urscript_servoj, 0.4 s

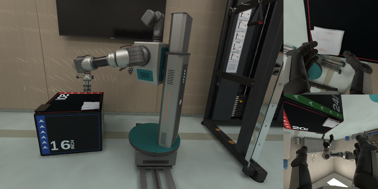R joints 70 77 -84 108 -46 47 18, 504 -248 714, 19 80 -57, -97 23 0, 126, tips 0 -76 145, 23 74 147, 0 74 147, -23 74 147. L joints 76 18 -81 57 -104 94 -7, 637 134 558, -9 9 -99, 69 -72 -13, 71, tips 0 45 145, 23 -43 147, 0 -43 147, -23 -43 147. Torso joints 384. Base. Camera -419 1026 944, 46 -84 -29, -87 -50 6
servoj([1.2195, 1.3369, -1.4576, 1.8775, -0.8040, 0.8279, 0.3226]) # right
rq_move(0) # right
set_thumb([0.000, -0.076, 0.145]) # right
set_index([0.023, 0.074, 0.147]) # right
set_middle([0.000, 0.074, 0.147]) # right
set_ring([-0.023, 0.074, 0.147]) # right
servoj([1.3277, 0.3111, -1.4212, 0.9993, -1.8192, 1.6410, -0.1288]) # left
rq_move(111) # left
set_thumb([0.000, 0.045, 0.145]) # left
set_index([0.023, -0.043, 0.147]) # left
set_middle([0.000, -0.043, 0.147]) # left
set_ring([-0.023, -0.043, 0.147]) # left
set_torso([0.384])
set_base([0.000, 0.000, 0.0000])

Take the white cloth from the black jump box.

set_thumb([0.000, -0.075, 0.145]) # right
servoj([1.2423, 0.2587, -1.4514, 0.9147, -1.8606, 1.5368, -0.1457]) # left
rq_move(109) # left
set_thumb([0.000, 0.046, 0.145]) # left
set_index([0.023, -0.044, 0.147]) # left
set_middle([0.000, -0.044, 0.147]) # left
set_ring([-0.023, -0.044, 0.147]) # left
set_base([0.000, 0.000, 0.0001])
